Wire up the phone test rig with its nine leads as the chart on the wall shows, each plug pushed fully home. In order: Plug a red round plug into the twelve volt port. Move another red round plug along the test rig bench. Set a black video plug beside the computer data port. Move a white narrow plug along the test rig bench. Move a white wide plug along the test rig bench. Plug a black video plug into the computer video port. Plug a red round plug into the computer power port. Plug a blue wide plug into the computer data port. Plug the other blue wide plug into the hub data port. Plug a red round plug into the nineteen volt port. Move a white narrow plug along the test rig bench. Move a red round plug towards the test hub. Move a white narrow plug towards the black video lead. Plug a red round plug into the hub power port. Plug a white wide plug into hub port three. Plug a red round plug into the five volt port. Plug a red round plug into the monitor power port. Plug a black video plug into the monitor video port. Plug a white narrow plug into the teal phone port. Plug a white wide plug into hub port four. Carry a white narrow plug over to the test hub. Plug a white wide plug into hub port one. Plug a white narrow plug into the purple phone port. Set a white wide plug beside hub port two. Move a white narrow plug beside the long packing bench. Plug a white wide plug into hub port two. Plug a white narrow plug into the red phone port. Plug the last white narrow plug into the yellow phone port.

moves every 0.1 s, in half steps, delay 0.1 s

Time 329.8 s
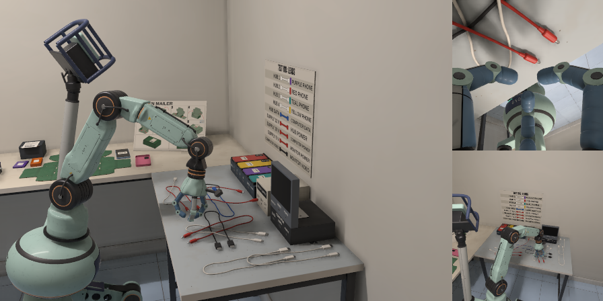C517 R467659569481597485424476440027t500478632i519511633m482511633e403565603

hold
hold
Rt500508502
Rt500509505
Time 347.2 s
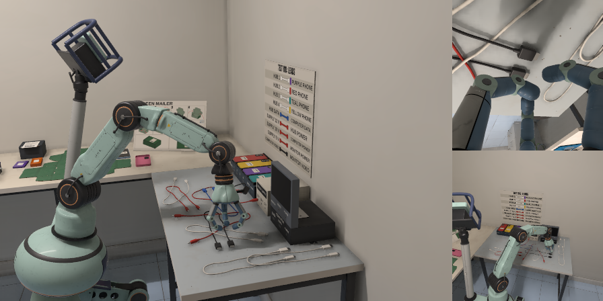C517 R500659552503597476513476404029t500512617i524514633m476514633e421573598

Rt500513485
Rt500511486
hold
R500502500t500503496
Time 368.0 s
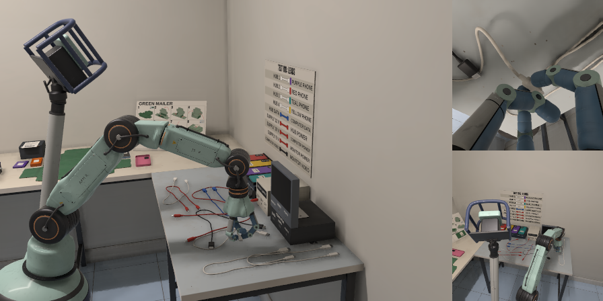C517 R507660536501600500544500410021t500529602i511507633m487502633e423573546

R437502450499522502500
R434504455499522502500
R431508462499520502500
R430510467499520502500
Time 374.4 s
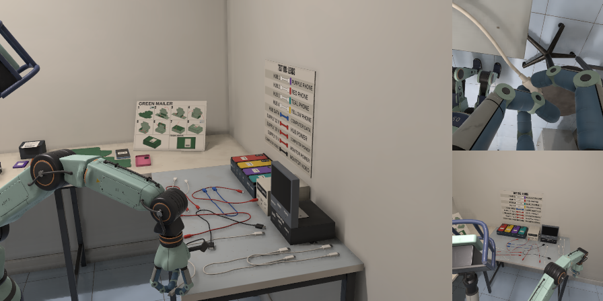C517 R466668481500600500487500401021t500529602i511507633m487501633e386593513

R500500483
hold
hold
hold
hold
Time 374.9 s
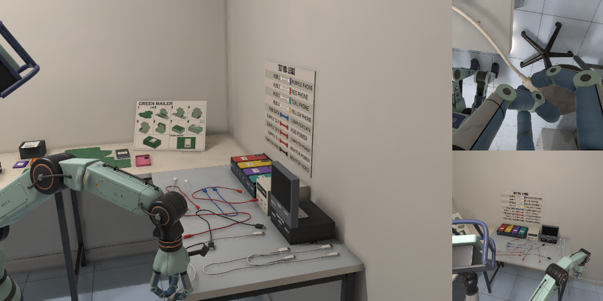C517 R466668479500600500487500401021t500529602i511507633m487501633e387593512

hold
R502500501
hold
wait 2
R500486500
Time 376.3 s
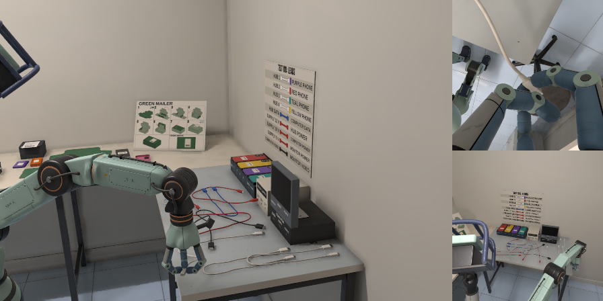C517 R474657493500600500523500403021t500529602i511507633m487501633e391598517

R519542536502460501500
R509542519500472500500
R502532504501484498500
R498516499501492498500
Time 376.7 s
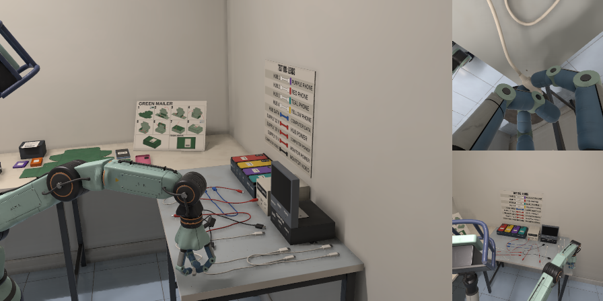C517 R477664499499600500546500411020t500528603i511507633m487501633e393601519

hold
R500500500
hold
hold
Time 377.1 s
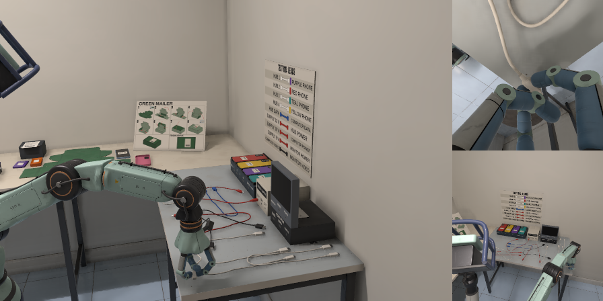C517 R477666499500600501549501413021t500529602i511507633m487501633e393601519

hold
R500508500
R500516500
R502528501
R500534500
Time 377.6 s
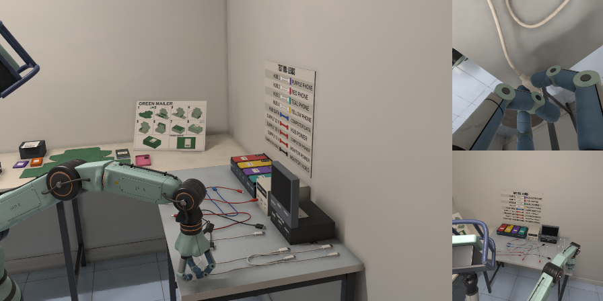C517 R477670499500600501549501413020t500528603i511507633m487501633e393601519

R500530500
R499518502
R499508502
R500504500
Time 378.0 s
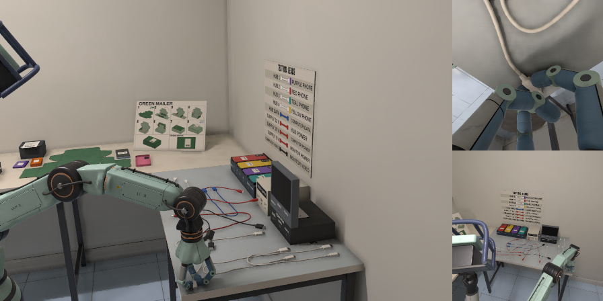C517 R477674499500600501549500413021t500529602i511507633m487501633e393602519

hold
R500502500
Ri506504501m494504501
Ri514508506m487510507
Ri516508508m488514508
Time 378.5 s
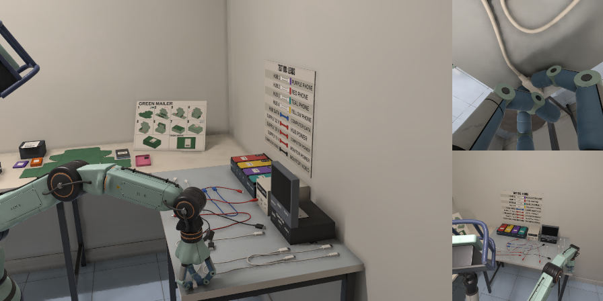C517 R477674499500600501549500413025t500528603i514509633m484504633e393602519

Ri516507507m488515507
Rt500500498i513505506m490514506
Ri509503505m492510505
Ri503501504m496502504
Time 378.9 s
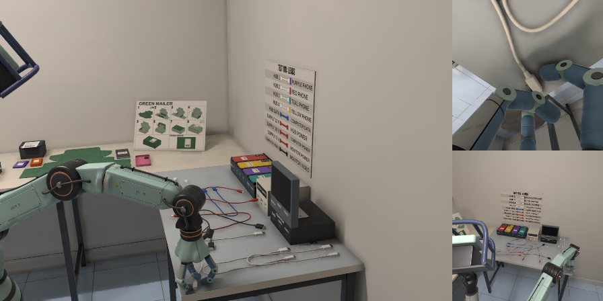C517 R477673499501600500549500413038t500528601i523513638m478515637e393601520

hold
hold
hold
R500484500t500500501i499500502m500496502
R500454503500496500500i500500501m500499501
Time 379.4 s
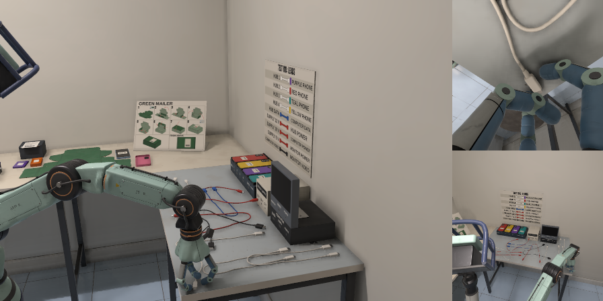C517 R477671499500600500549500413039t500528601i523513640m476514640e393601520

R491436513496470495500t500491508i501501496m495504505
R477438525491440491500t500467522i502502494m487509506
R468454534490426490500t500460526i500501495m488507506
R466470537491424489500t500469518i499500497m494503499
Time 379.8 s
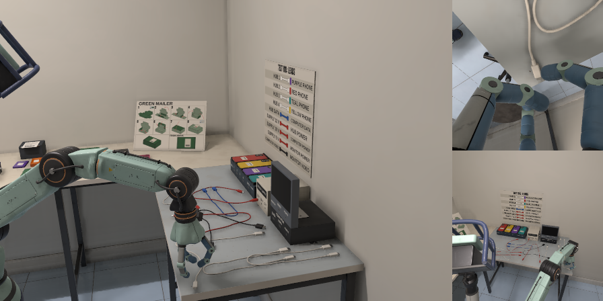C517 R473659504507600496577492437028t500501622i523513635m467519646e385588525

R464480536492422487500t500478510i498499498m501499494
R463482538495422486500t500487504m504498491
R461484541497424488500t500491503m505497490
R459484540498430486500m506496493
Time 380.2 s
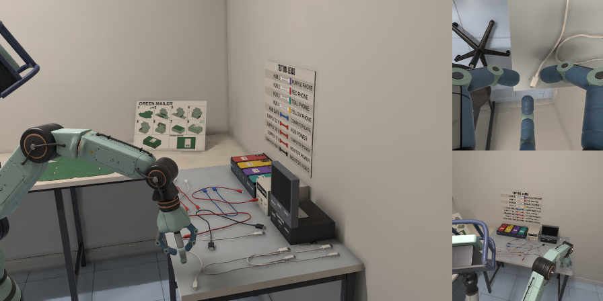C517 R466655512518598499598482490038t500478632i522513633m470517637e372574530

R467488533500446490500t500498501m507496496
R475490524500464493500m507496498
R489496512501482498500
hold
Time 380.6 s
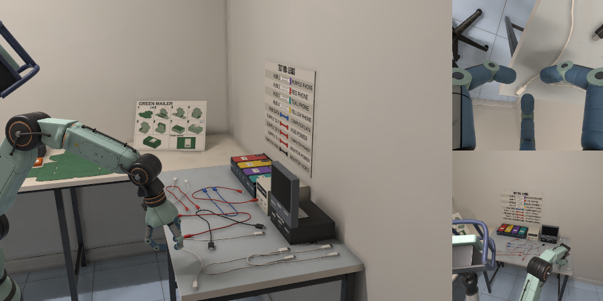C517 R460653518524597505595476519034t500476633i522513633m478513633e364568532

hold
hold
R500500500
B503501500
B511504500
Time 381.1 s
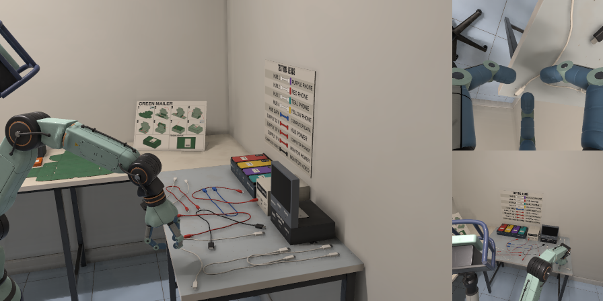C517 R460653518523597505595476519033t500476633i522513633m479512632e365568532

B521509500
B532514500
B542518500
B550521500
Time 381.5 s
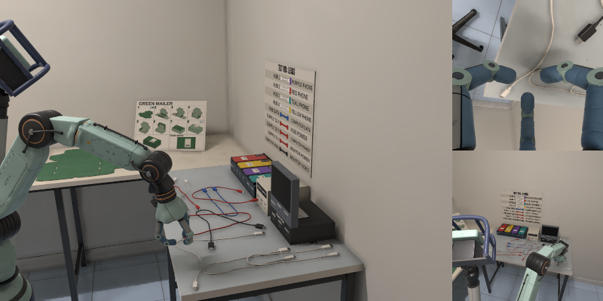C517 R471653526523597505595476519033t500476633i522513633m479512632e376568540

B555524500
B559525500
B561526499
B560525499
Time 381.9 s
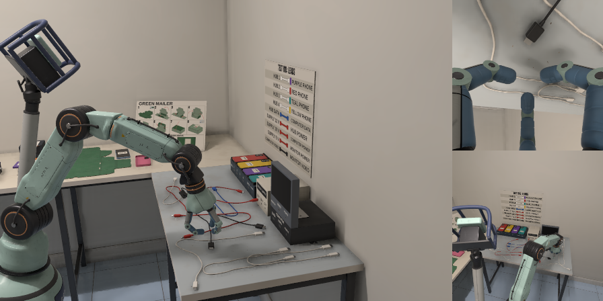C517 R493653542523597505595476518033t500476633i522513633m479512632e398568557

B556524500
B551522500
B545519500
B536516500
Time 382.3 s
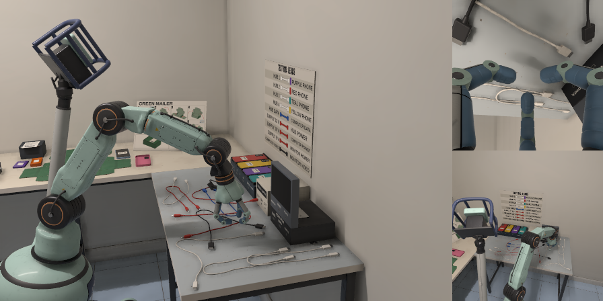C517 R513654557523597505595476518033t500476633i522513633m479512632e417568571

B527512500
B516507500
hold
hold
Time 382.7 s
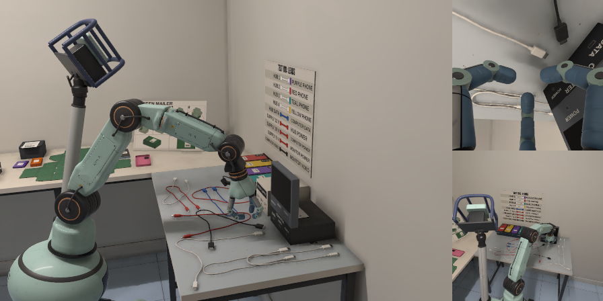C517 R520654563523597505595476518033t500476633i522513633m479512632e424568577

hold
hold
hold
hold
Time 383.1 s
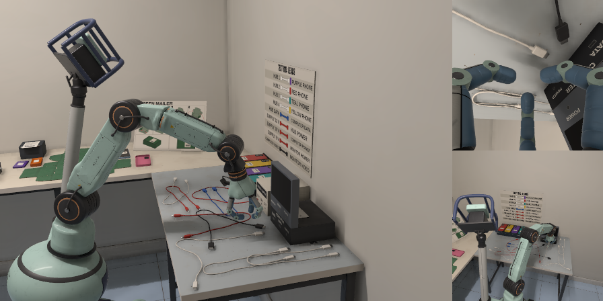C517 R520653562523597505595476518033t500476633i522513633m479512632e424568576

R512510504
R524522507
R529526508498500499500
R524522507
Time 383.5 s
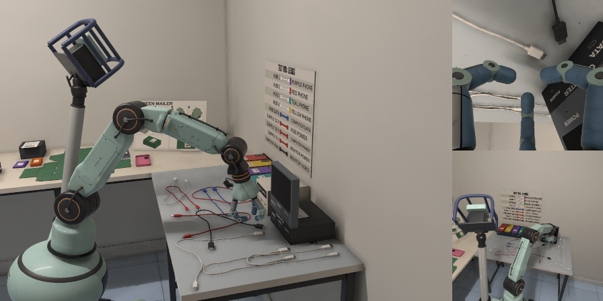C517 R524657563523597505595476519033t500476633i522513633m479512632e428571576

R514514505
hold
hold
hold
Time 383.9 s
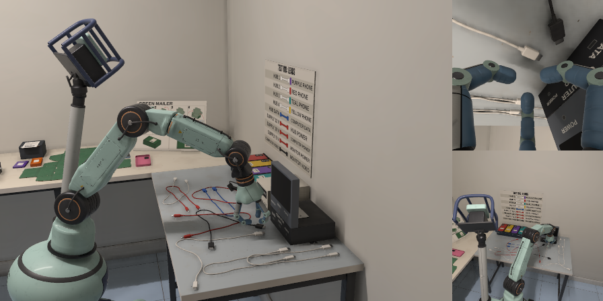C517 R526659564524597504595476519033t500476633i522513633m479512632e430573576

hold
hold
hold
R498500499
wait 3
Rt500511504
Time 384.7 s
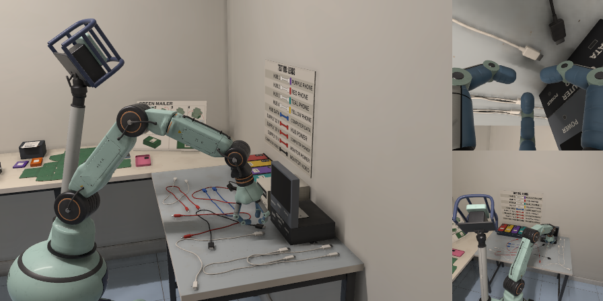C517 R525659564524597504595476519033t500476633i522513633m479512632e429572576

Rt500513502
Rt500519493
Rt500520489
Rt500519488
